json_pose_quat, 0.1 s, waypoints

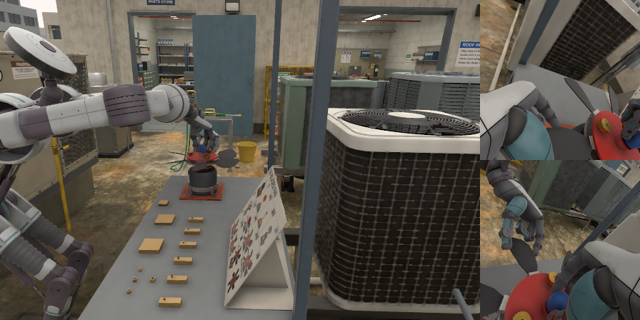R 725 139 233, 0 0 -100, 81 59 0, 24, tips 22 35 153, 34 80 154, 9 80 155. L 742 298 183, -30 -83 -47, -92 13 36, 46, tips 22 -13 153, 21 -101 155, 8 -56 79. Base. Camera 752 -1294 637, 10 94 -31, 99 -10 2
{"right": {"position": [0.725, 0.139, 0.233], "rotation": [0.001, -0.455, -0.891, -0.002], "gripper": 0.024, "thumb": [0.022, 0.035, 0.153], "index": [0.034, 0.080, 0.154], "middle": [0.009, 0.080, 0.155]}, "left": {"position": [0.742, 0.298, 0.183], "rotation": [0.475, 0.628, -0.582, 0.201], "gripper": 0.046, "thumb": [0.022, -0.013, 0.153], "index": [0.021, -0.101, 0.155], "middle": [0.008, -0.056, 0.079]}, "base": [0.000, 0.000, 0.000]}

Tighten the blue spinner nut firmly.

{"right": {"position": [0.726, 0.139, 0.234], "rotation": [0.002, -0.628, -0.778, -0.001], "gripper": 0.010, "thumb": [0.023, 0.047, 0.150], "index": [0.033, 0.075, 0.153], "middle": [0.009, 0.075, 0.153]}, "left": {"position": [0.742, 0.298, 0.182], "rotation": [0.475, 0.628, -0.583, 0.201], "gripper": 0.030, "thumb": [0.022, -0.022, 0.153], "index": [0.022, -0.092, 0.154], "middle": [0.009, -0.055, 0.080]}, "base": [0.000, -0.001, 0.001]}
